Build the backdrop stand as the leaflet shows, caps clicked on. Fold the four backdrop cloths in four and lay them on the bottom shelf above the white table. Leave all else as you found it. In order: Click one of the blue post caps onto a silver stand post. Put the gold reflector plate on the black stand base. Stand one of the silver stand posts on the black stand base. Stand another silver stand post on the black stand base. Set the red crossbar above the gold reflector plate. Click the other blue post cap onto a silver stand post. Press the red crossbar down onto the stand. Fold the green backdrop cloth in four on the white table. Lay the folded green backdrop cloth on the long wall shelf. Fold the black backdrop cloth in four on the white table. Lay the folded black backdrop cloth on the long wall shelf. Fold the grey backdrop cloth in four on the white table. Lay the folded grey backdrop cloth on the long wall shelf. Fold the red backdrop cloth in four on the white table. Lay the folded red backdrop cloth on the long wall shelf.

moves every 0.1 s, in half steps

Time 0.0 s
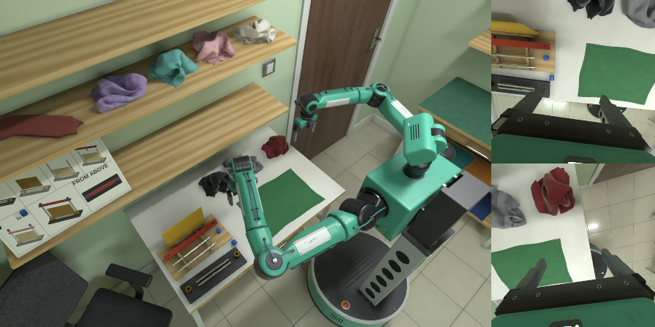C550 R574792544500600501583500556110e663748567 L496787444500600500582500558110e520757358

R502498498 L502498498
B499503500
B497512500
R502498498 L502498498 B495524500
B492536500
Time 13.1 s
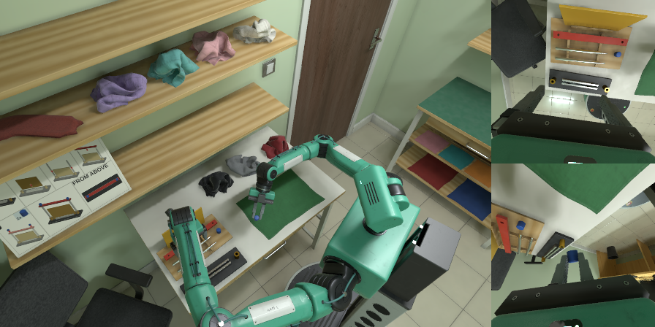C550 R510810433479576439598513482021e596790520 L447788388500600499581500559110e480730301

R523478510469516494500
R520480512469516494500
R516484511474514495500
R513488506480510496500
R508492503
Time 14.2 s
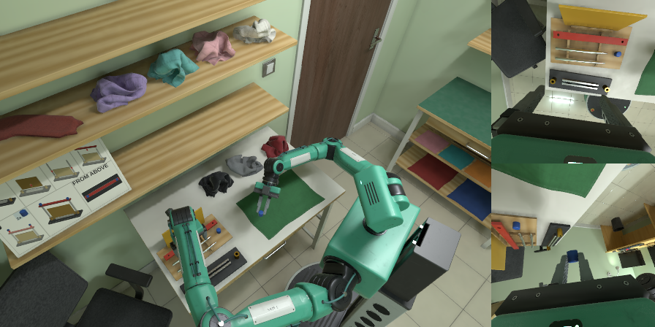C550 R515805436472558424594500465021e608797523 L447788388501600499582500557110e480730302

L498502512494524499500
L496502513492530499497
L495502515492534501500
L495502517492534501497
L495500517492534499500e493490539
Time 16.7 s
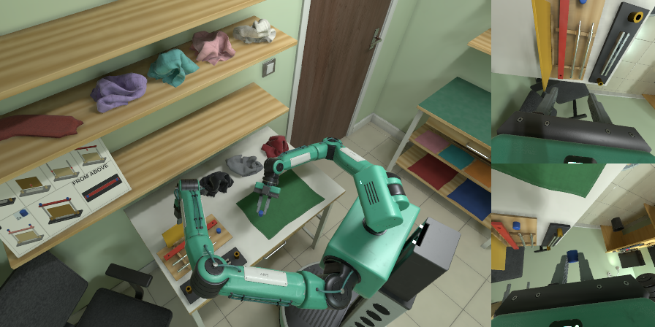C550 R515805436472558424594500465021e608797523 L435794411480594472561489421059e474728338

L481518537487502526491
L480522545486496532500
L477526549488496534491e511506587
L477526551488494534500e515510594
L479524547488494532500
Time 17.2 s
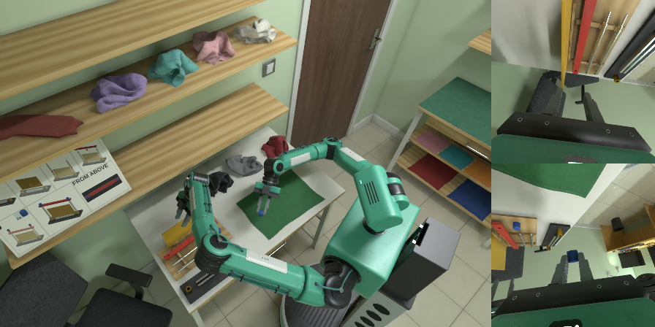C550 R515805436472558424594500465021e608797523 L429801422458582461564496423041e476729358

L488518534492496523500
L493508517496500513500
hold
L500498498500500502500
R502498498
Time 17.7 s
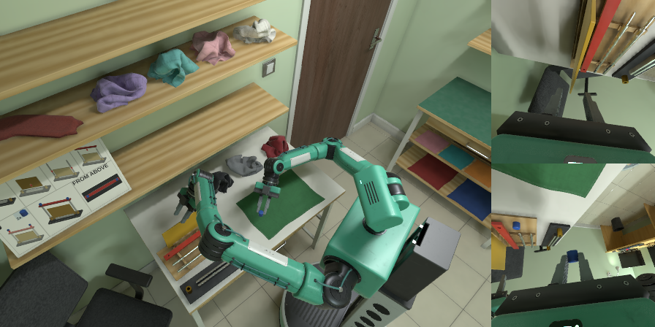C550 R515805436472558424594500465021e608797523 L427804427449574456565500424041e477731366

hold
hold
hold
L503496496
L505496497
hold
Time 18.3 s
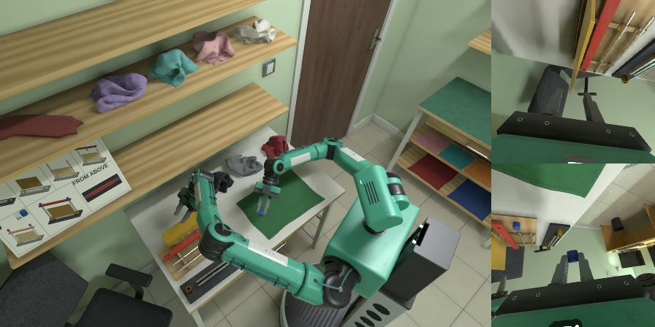C550 R515805436472558423594500465021e608797523 L427804427449574456565500424041e477731366

hold
hold
L502508498500500500495
L502520498500500500489
L502534500e492532509
L502542500500500500494e487548506
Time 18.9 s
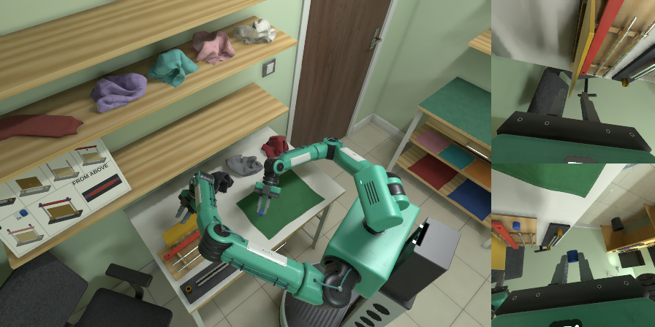C550 R515805436472558424594500465021e608797523 L427809427449574456566500424024e476734367

L502550500
L502548500500500500497
L502538500
L502526498
L502512498
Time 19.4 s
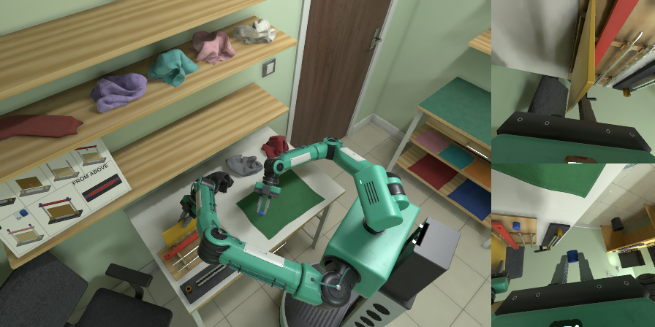C550 R515805436472558423594500465021e608797523 L427820428450574456566500425021e474742368

hold
hold
L502498500500500500478
hold
L502498498
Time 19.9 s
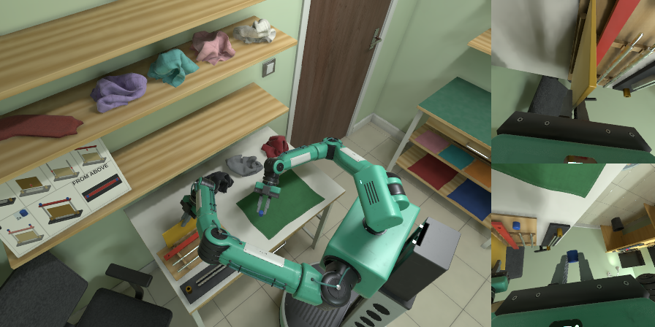C550 R515805436472558423594500465021e608797523 L428820428450574456566500425004e474742368

hold
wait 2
L502488498
L502476498
L502462498
L502454498
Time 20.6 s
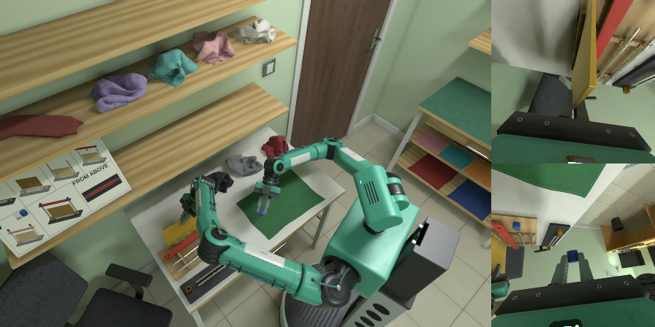C550 R515805436472558423594500465021e608797523 L428816428450574456566500424004e475740367

L503450496
L508452491e505474493
L524470470e501470472
L540486446500502500500
L552498428
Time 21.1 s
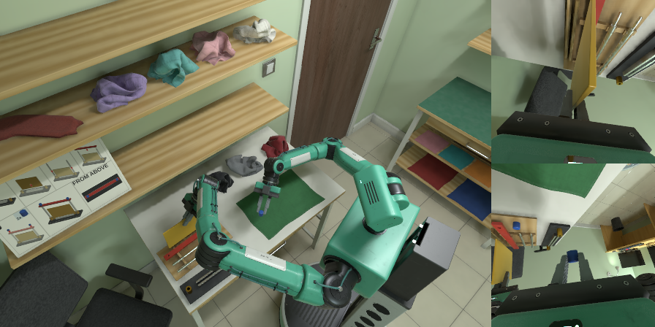C550 R515805436472558423594500465021e608797523 L433807420449574457565500424004e475733359

L555500423500502500500
L557500423500502500500
L556502425498502498500e496488434
L556502425498502498500e499488437
L558502425e500492435
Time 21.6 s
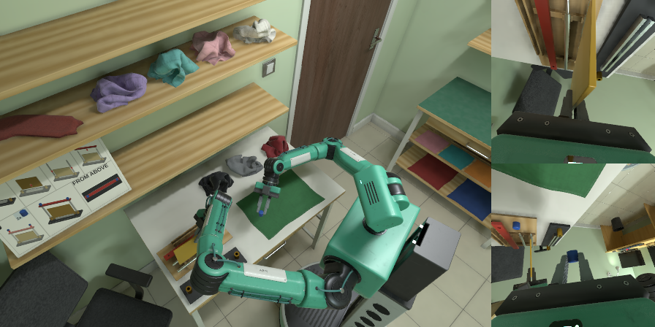C550 R515805436472558423594500465021e608797523 L448807401448574458562500422004e473729340

L559502423500502500500e502496435
L556500425500502500500
L556500425498502500500
L554500428498502498500
L540500448
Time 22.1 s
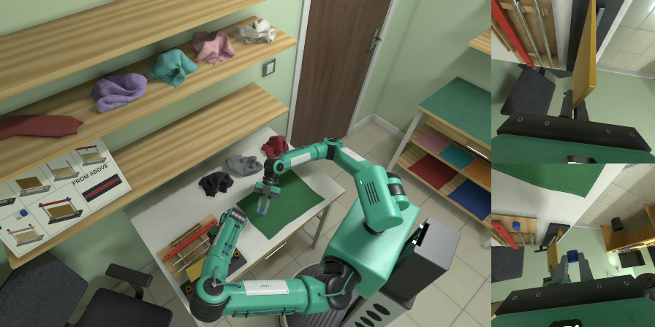C550 R515805436472558423594500465021e608797523 L461807382447575460560500420004e474729322

L521498473
L508498491
hold
hold
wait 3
L504498503
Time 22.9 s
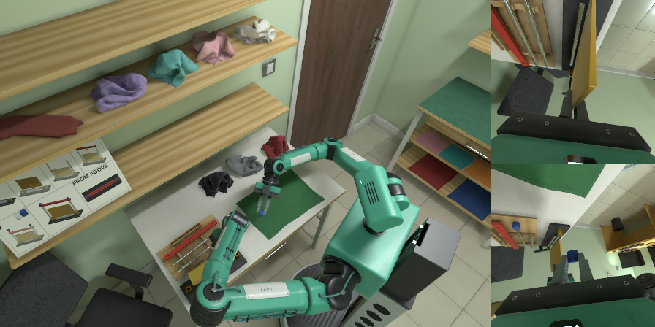C550 R515805436472558424594500465021e608797523 L463807380447575459561500420004e475729319

hold
hold
hold
L500502500
L500508502502502502500
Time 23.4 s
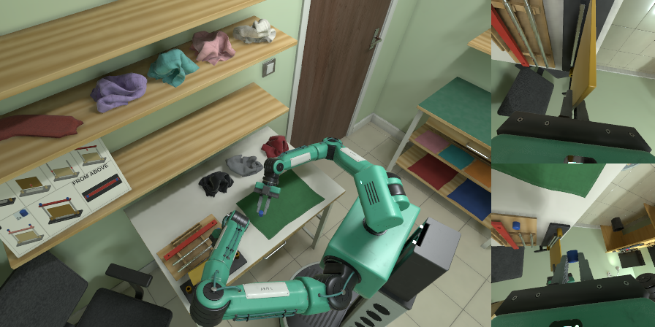C550 R515805436472558424594500465021e608797523 L463808381447575460561500420004e475729319

L500516502
L500518500
L500520500e496506513
L500520500
L502516500
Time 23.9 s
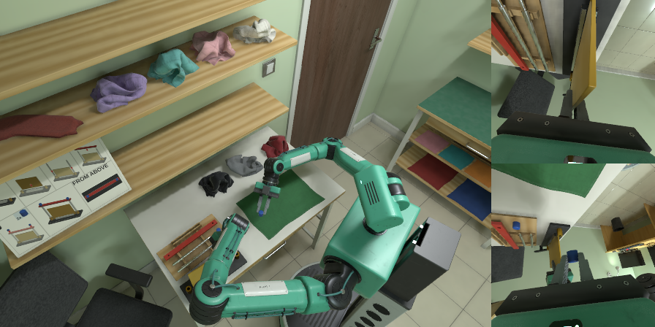C550 R515805436472558424594500465021e608797523 L462813381446574460560501420004e474731321

L502510500
L502504500
hold
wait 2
L502500500
L502504500
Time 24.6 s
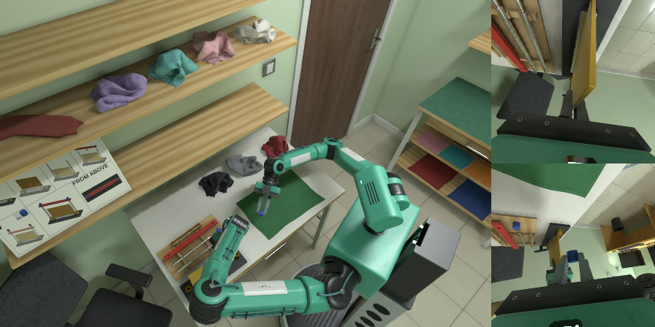C550 R515805436472558424594500465021e608797523 L462815381446574460560501420004e473732322

L502508500
L502510500
L502512500
L502510500
L502510500
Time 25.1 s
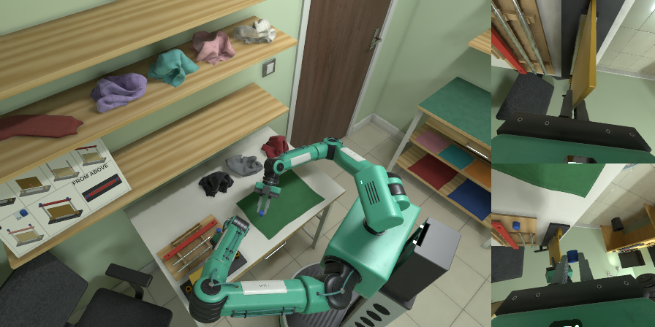C550 R515805436472558424594500465021e608797523 L462817381446574460560501420004e473733323

hold
hold
L502512500
L502514500
L502518498
L502522498
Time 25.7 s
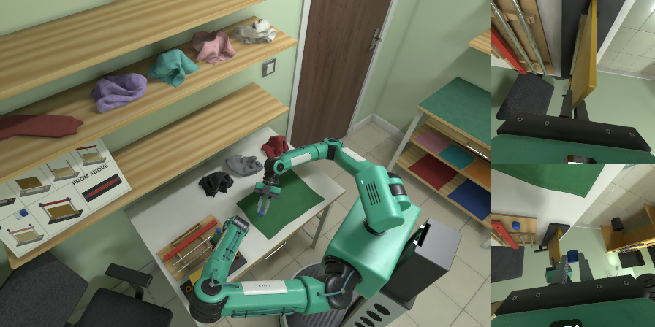C550 R515805436472558424594500465021e608797523 L462817381446574460560501420004e472734323

L502526498
L500528500
L500530500
hold
L500526498
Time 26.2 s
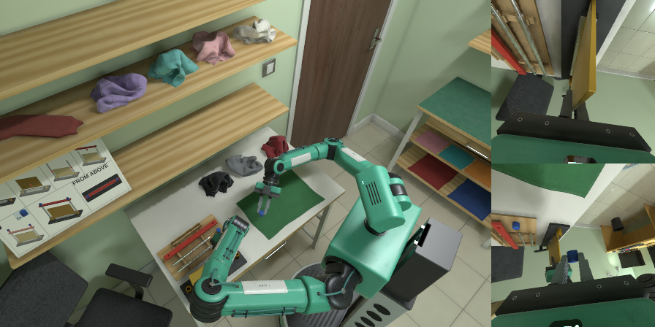C550 R516805436472558424594500465021e608797523 L462818381446574460561500420005e472734323

hold
hold
L500512498
L500500498502502500521
L500498498
L503496496502500500500
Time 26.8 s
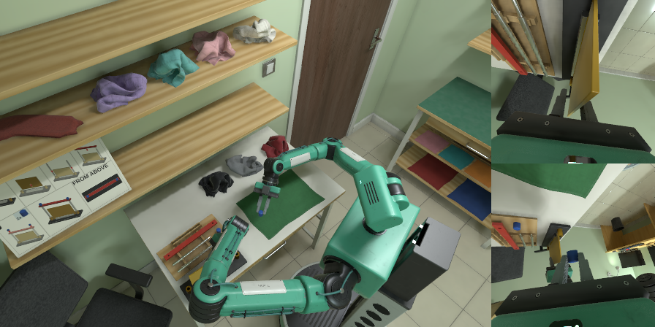C550 R515805436472558423594500465021e608797523 L462818381446574460560501420025e472734323

hold
hold
hold
hold
L508480503
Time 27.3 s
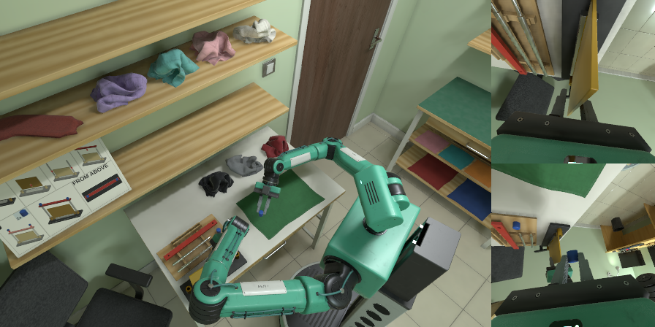C550 R515805436472558424594500465021e608797523 L462817381446574461560501420025e473734322

L513458508e507476505
L519436516e512464510
L522426524e513462519
L508446546498498502500
L489476569497494504500
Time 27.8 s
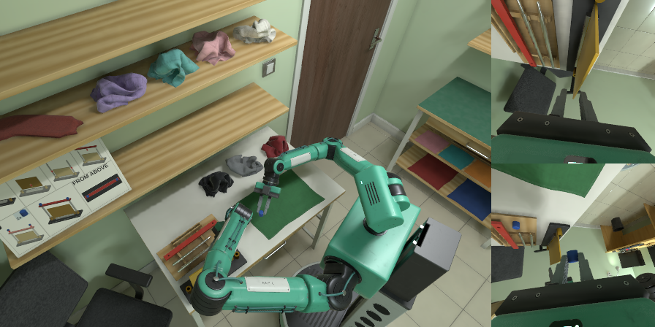C550 R515805436472558424594500465021e608797523 L465803389446574460561501421025e475726326

L476498585495492503500
L474504589495494503500
L477514579497494504500e501510594
L482526566497496504500
L488548545499498504500
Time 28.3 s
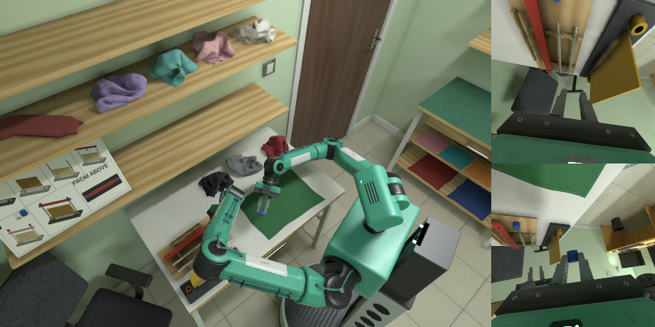C550 R515805436472558424594500465021e608797523 L459808409447571454565499424025e474728350

L495570526
L498586512
L501588504e494548533
L504574503
L504552503
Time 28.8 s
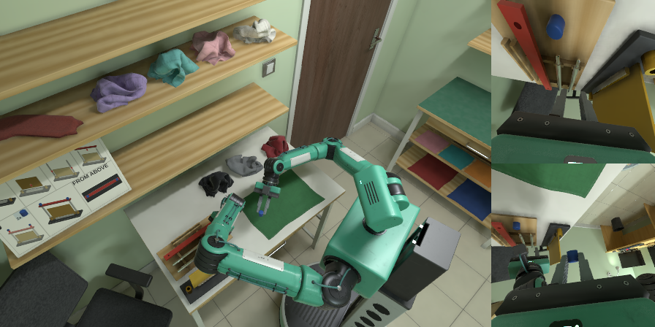C550 R515805436472558423594500465021e608797523 L459828412447571454566500425025e473739359

L502526500
L502508498
hold
L502498498
hold
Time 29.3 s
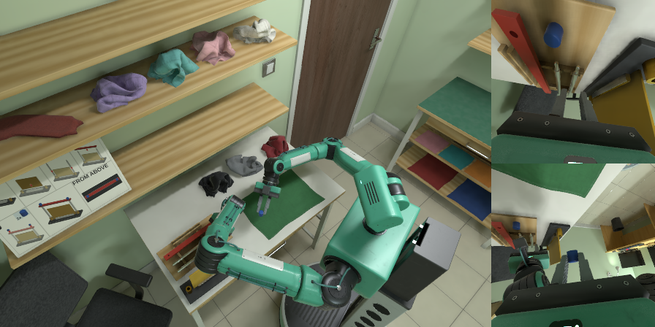C550 R515805436472558423594500465021e608797523 L459831412447571454565500424025e472741360

hold
hold
hold
L500498498
hold
hold
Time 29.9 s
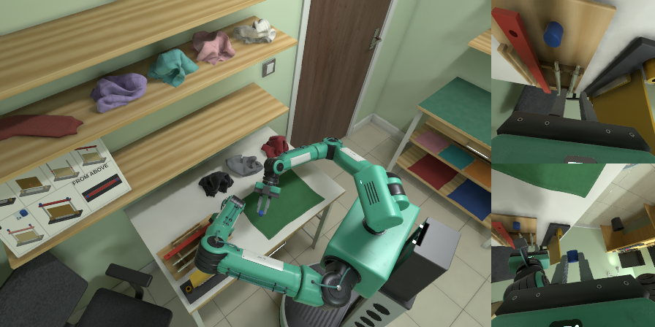C550 R515805436472558423594500465021e608797523 L459831412447571454565500424025e472741360

hold
L497506495
L492514490500500500497
L486524485
L482530485
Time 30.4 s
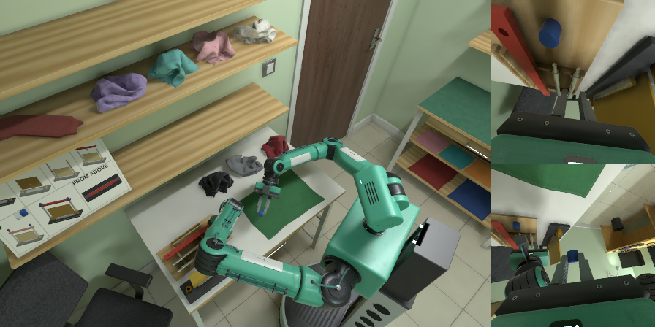C550 R515805436472558423594500465021e608797523 L456835410447571454566500424022e472743359

L483532483
L484530485
L490526490
L497522495e496524499
L500514498e495528495
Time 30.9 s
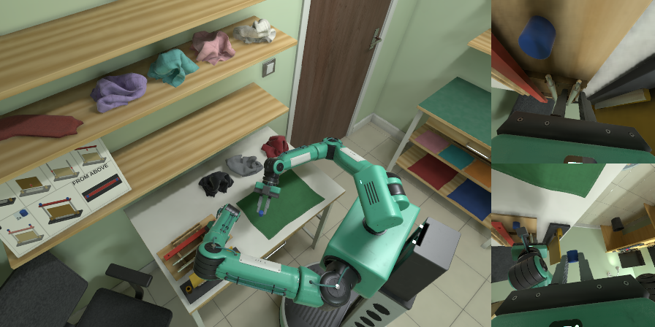C550 R515805436472558423594500465021e608797523 L453842407447571454566500425022e471748357

L502508498e495530495
L502502500
L502500498
hold
L502498498500500500477
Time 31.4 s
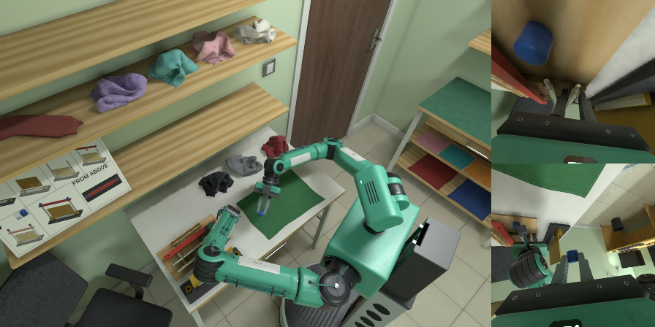C550 R515805436472558423594500465021e608797523 L453843407447571454566500425019e470752356

hold
hold
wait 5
L502486500
L502472500
L502456498
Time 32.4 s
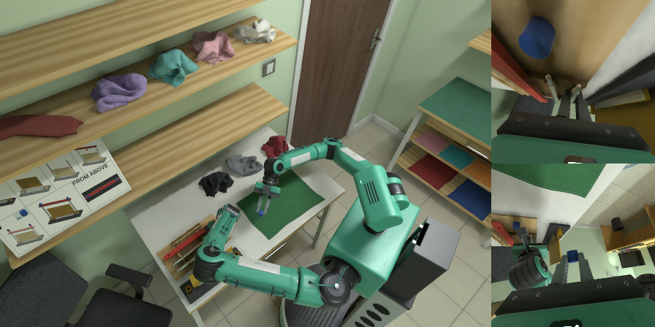C550 R515805436472558423594500465021e608797523 L453841407447571454566500425010e470750355

L502446498
L500438498
L497434495502498502500
L492428490511492508500e503460470
L486422485520484514500e503460460
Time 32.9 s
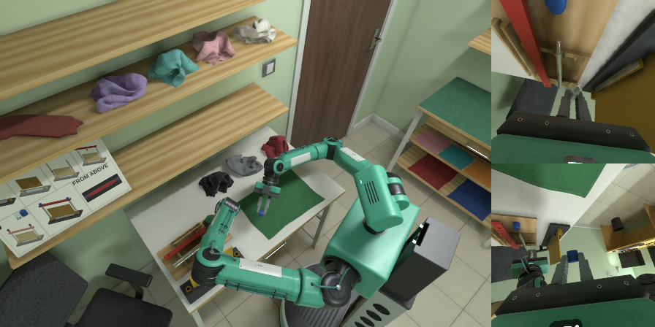C550 R515805436472558423594500465021e608797523 L452825406446571455567504426010e470742350

L485418481523482518500e504462454
L482418478525480519500e505466450
L481416480525480519500
L481416480525482517500
L481418480523482516500
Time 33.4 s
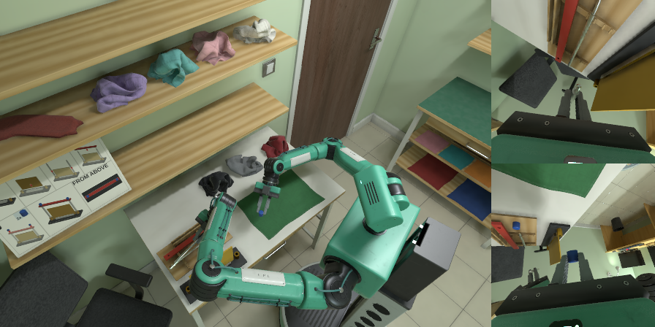C550 R515805436472558423594500465021e608797523 L447804401442572462576531442010e472732335

L482422478525480519500
L484440477525480517500
L488458475526480513500
L492472474526482511500e506498456
L494480475528482511500e506502456
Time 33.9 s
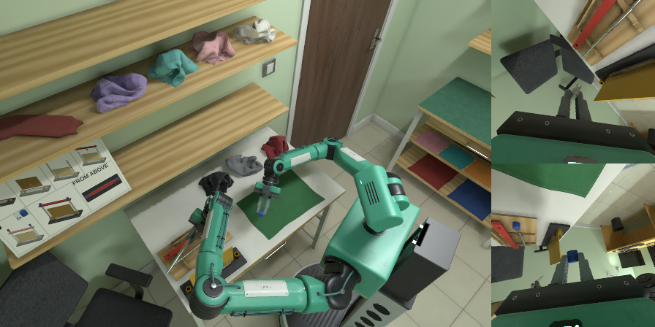C550 R515805436472558423594500465021e608797523 L443790395439572468579552466010e474730323

L495484473528480511500
L495488473529480509500
L495490473529480509500
L497490473529482509500
L497488473529482509500
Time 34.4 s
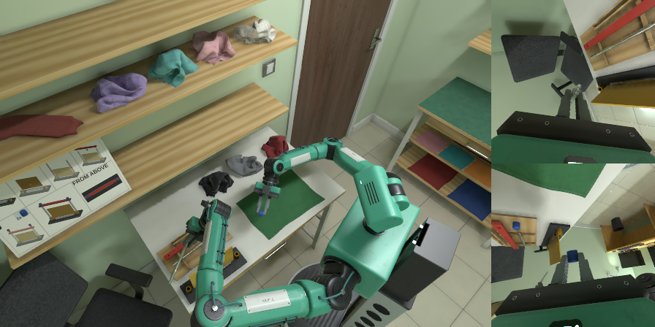C550 R515805436472558423594500465021e608797523 L441787388437574476577564496010e476733310

L497488473529480509500
L495488473529480509500
L495488473529482509500
L495488473529482509500
L497488473527480509500
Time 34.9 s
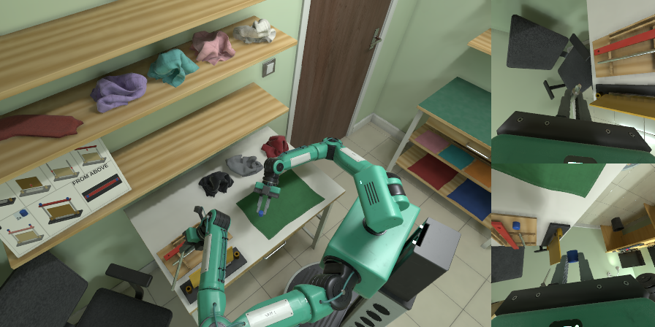C550 R515805436472558424594500465021e608797523 L439784381434574485569567526010e479738297

L497490473527480509500
L496490475529480509500e515512462
L499494473529480509500
L501496474529480509500
L505502474530482505500
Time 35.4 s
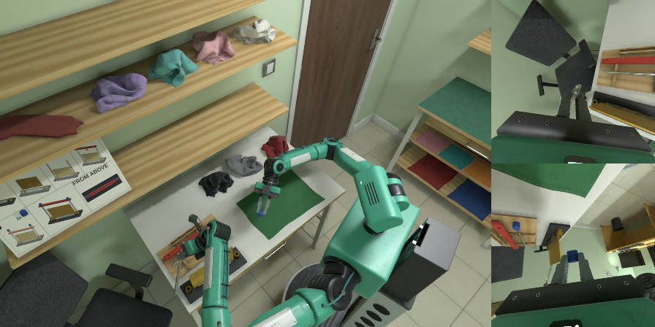C550 R515805436472558424594500465021e608797523 L438783374431571491556562555010e483743287

L507504475530482501500
L511510475529482499500
L513514476529480499500
L514514476531480499500
L515514474531482499500
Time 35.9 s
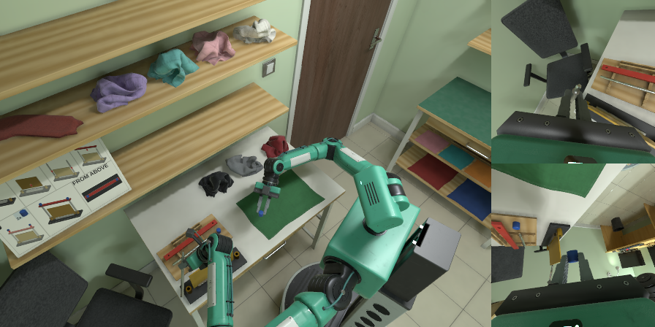C550 R515805436472558424594500465021e608797523 L439786368431572498545546577010e488750276

L515516474531482499500
L514518476531482497500
L513516476531480497500
L513516476531480499500
L514516476529482499500
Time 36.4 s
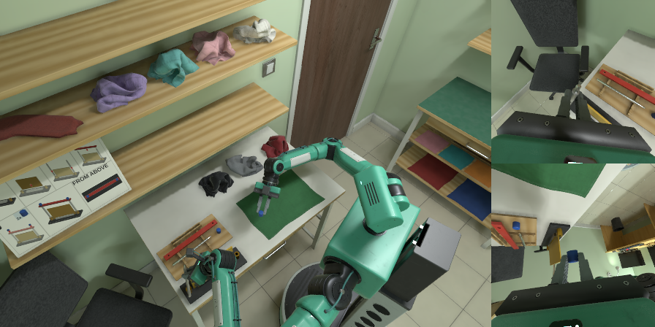C550 R515805436472558424594500465021e608797523 L443791361431572507529519594010e496758266

L514514476529482499500
L512510480525484498500
L509508485518488499500
hold
hold
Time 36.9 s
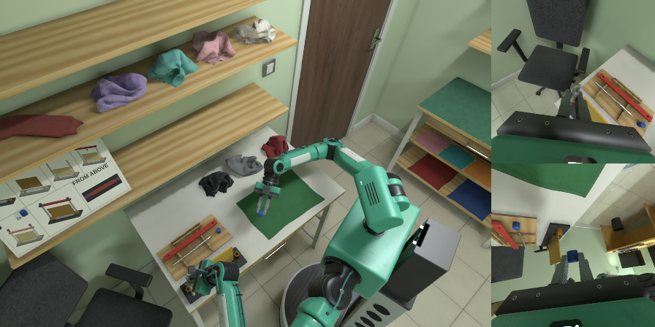C550 R515805436472558424594500465021e608797523 L445794356430571512517500598010e503763260

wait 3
L504498501
hold
hold
L504496501
hold
L502496502
L497498508
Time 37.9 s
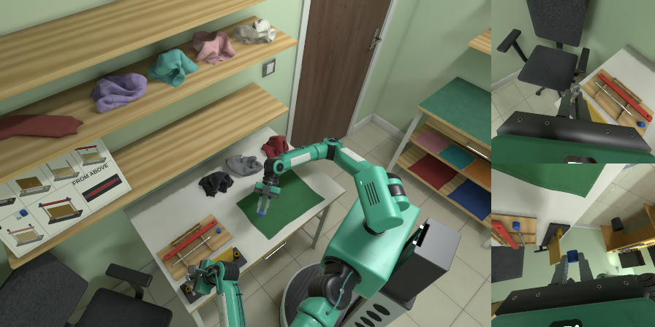C550 R515805436472558424594500465021e608797523 L445794357430571512518501598010e503762260

L489500514502500500500
L482502521502500502500
L475504526
L477506526
L484510521
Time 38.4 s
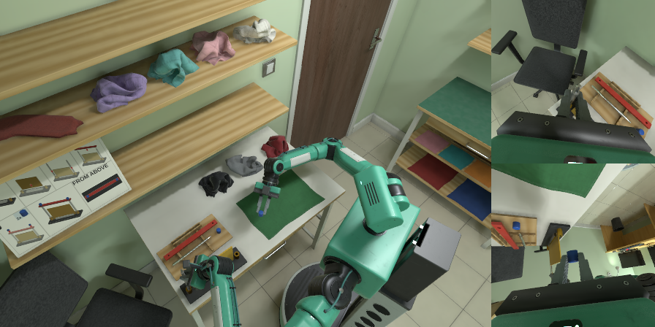C550 R515805436472558424594500465021e608797523 L439796362430570512518500598010e498760265

L494508511
L500508502
hold
hold
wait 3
L504498501
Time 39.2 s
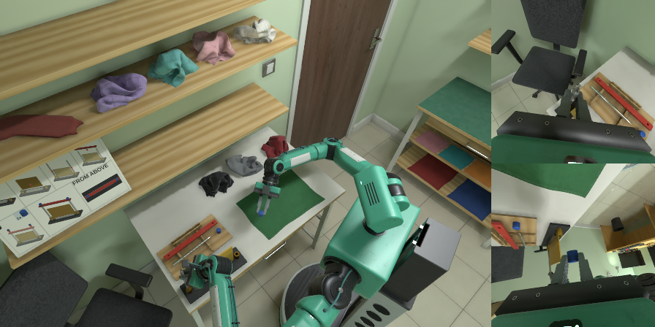C550 R515805436472558424594500465021e608797523 L438798363430570513518500598010e496759266

L504500501
L504504501
L504508501
L504508501
L502508500
